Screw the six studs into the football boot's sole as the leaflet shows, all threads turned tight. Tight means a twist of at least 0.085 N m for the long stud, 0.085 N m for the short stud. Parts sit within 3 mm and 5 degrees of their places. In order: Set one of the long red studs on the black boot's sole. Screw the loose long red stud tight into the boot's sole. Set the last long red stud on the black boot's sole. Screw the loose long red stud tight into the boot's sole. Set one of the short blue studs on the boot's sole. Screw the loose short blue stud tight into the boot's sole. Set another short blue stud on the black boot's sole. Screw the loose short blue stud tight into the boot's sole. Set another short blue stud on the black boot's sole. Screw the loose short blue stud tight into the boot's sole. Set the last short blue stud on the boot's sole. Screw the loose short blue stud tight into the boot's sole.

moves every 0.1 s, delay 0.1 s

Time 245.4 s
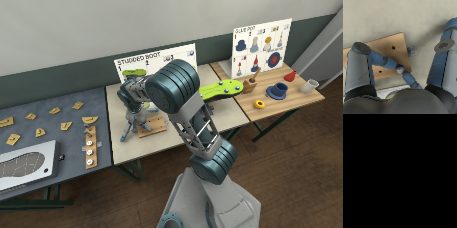C557 R459672341500600500426500567026t500478626i624500638m500522626r376500638e501559306 E525557

Rt500504501
Rt500504501m500496501
Rt500504501m500496501
Rt500504501m500496501
Rt500499500m500500499
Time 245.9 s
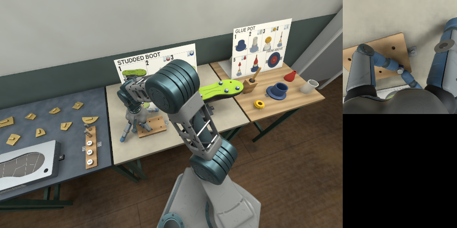C557 R459672341500600500425500567014t500484627i624500638m500517627r376500638e501559306 E525557

Rt500500499i497500503m500498498r503500503
Rt500500498i493500506r507500506
Rt500502500i493500506m500497499r507500506
Ri493500506r507500506
Ri493500505r507500505
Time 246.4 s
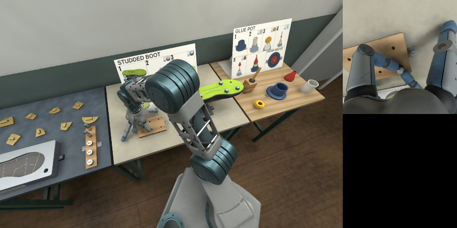C557 R459672341500600500426500567014t500484626i617500644m500517626r383500644e501560306 E525557

Ri493500505r507500505
Rt500501499i493500505r507500505
R500501500i493500505m500497498r507500505
R500499500
R500495500
R501492500t500502499r507500505
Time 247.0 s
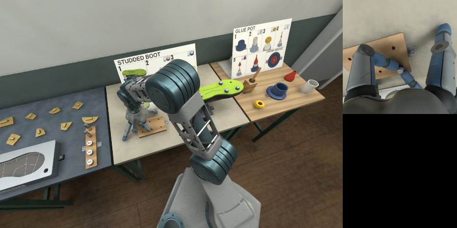C557 R459671341500600500425500567014t500483626i611500649m500517626r388500648e502559305 E525557

R501484500
R502474500
R506463502500502500500i498500501r499500499
R511454504500506500500
R516449506500510500500
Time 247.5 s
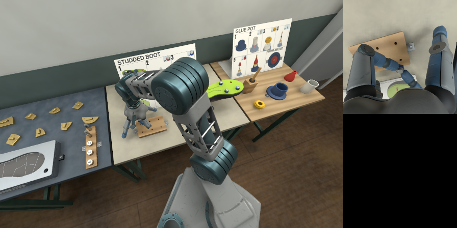C557 R461658341500600500427500568014t500483627i607500652m500517626r393500652e509553301 E525557

R521449507500512499500i497500501r502500501
R528453510500513499500i497500502r504500502
R533457512499514500500i496500502r505500503
R538461513499514500500i496500502r504500502
R541464515500514499500i498500501r504500502
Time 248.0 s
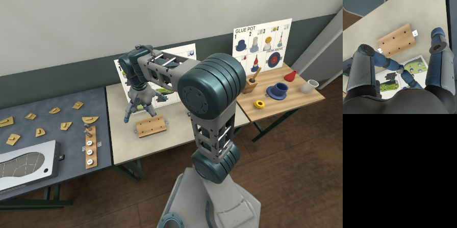C557 R474634346499600500444499583014t500483627i603500654m500517626r396500653e523548294 E525557

R544469515500513499500i498500501
R546473516499514499500i498500501r503500501
R549477517499514500500
R550480518500513500500r503500501
R551484517500513499500
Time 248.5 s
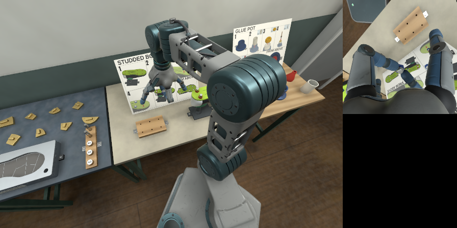C557 R498619354499600500465500594014t500483627i600500655m500517626r401500655e536546292 E525557

R551487517500513499500
R551490518500514499500
R552492518500514500500
R553495519500513500500
R553498518500513500500
